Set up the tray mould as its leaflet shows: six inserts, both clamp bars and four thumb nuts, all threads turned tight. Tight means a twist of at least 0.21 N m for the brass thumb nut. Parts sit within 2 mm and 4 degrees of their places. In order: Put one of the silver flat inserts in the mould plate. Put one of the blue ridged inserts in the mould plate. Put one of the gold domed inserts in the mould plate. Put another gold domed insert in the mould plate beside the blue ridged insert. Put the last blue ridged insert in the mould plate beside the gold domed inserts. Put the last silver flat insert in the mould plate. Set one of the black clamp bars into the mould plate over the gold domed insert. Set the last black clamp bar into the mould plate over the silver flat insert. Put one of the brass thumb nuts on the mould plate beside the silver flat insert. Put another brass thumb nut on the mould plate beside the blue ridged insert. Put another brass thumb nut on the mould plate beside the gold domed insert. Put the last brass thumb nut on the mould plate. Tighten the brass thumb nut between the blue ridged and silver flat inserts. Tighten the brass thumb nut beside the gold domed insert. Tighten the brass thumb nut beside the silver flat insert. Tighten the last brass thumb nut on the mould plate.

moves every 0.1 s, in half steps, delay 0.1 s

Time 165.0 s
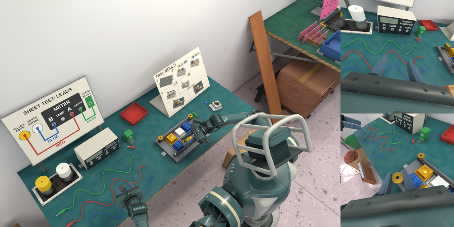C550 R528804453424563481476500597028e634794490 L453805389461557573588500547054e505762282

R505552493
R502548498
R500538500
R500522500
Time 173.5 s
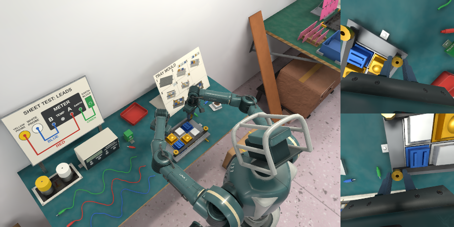C550 R543823514500600500429500429029e615770494 L498824473500600500416500554028e499760398

R500500502502614502500 L502500500500614500500
R500500502502614502500 L502500500500616498500
R500500502503614504500 L502500500500616498500
R500500502503616504500 L502500500500616500500
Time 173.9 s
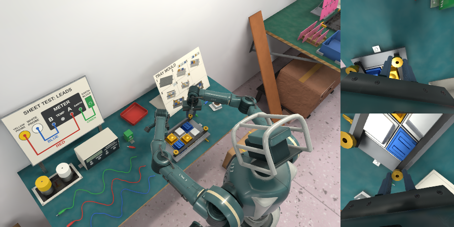C550 R543823514501600500400501503029e615771494 L498824473500600500482500598028e499760398

R500500500502616502500 L502500500498614500500
R502500500502614502500 L502500500498614500500
R502500500502614502500e502516498 L502500500500614500500
R502500500500614502500 L502500500500614500500
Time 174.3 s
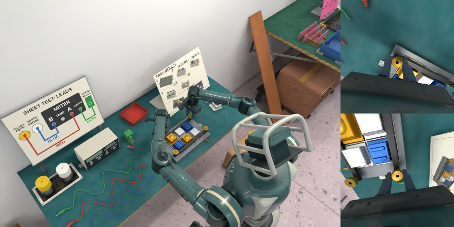C550 R543823515500600500436500576029e615773494 L498825473500600500561500579028e499761398

R502500500502614502500 L502500500498616500500
R502500500502614502500 L502500500498616500500
R502500500502616502500 L502500500498614500500
R502500498502616502500 L502500500500614500500
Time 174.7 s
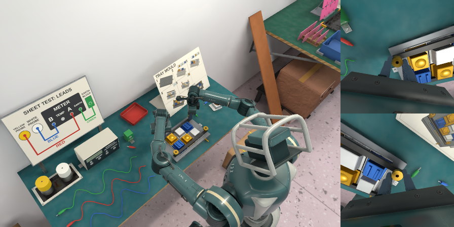C550 R543824515500600500513500599029e614775493 L498825473500600500600500507028e499761398

R502500498502614502500 L502500500500616498500
R502500498502614500500 L502500500500616498500
R500500498500614500500 L502500500500614500500
R500500498500614502500 L502500500500614500500
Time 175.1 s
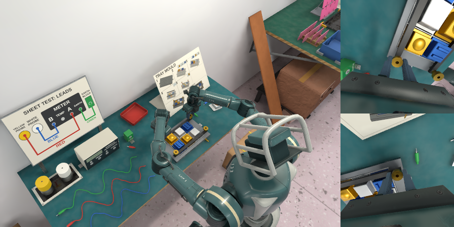C550 R543824515500600500583500556029e614777493 L498825473500600500572500430028e499762398

R500500498500614502500 L502500500498614500500
R500500498500614502500 L502500500498614500500
R499500496500614502500 L502500500498614498500
R499500496500614502500 L502500500498614498500
